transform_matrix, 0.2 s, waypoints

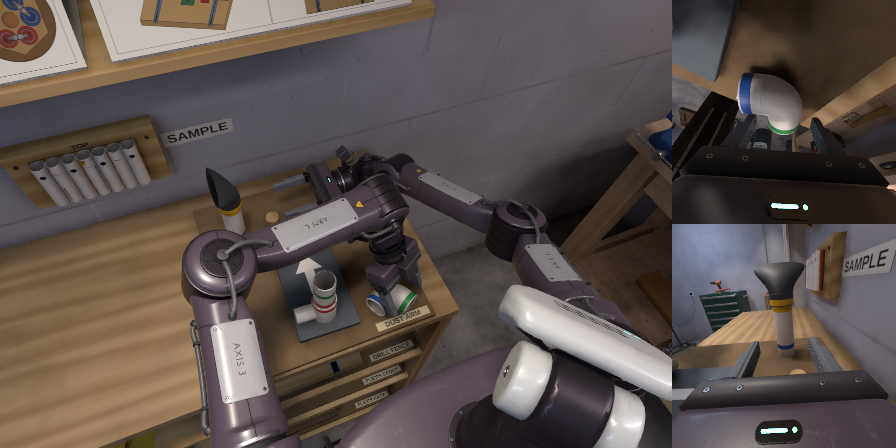R 653 24 99, 2 100 -4, 100 -2 0, 70. L 364 -131 58, -39 -20 -90, 45 -89 0, 78. Base. Camera 51 187 921, 51 -25 -83, -39 -92 3
right matrix: 0.003 1.000 0.017 0.653 0.036 -0.017 0.999 0.024 0.999 -0.002 -0.036 0.099; gripper: 0.070
left matrix: 0.803 0.453 -0.387 0.364 0.408 -0.891 -0.196 -0.131 -0.434 0.000 -0.901 0.058; gripper: 0.078
base: 0.000 0.000 0.000

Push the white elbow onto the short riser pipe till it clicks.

right matrix: 0.003 1.000 0.017 0.653 0.035 -0.017 0.999 0.024 0.999 -0.002 -0.035 0.099
left matrix: 0.803 0.452 -0.387 0.356 0.408 -0.892 -0.195 -0.135 -0.434 -0.002 -0.901 0.039; gripper: 0.038
